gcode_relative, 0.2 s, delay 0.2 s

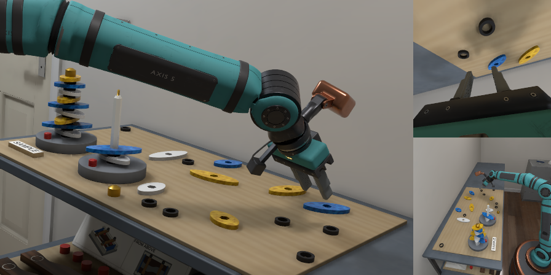R 851 -303 86, 64 6 -77, -9 100 1, 42. Base. Camera 61 -1079 417, 55 80 -23, 84 -54 11

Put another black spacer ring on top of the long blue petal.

G91 G1 X0.4 Y-2.2 Z-1.0 A0.0 B-0.3 C0.4 S42.2
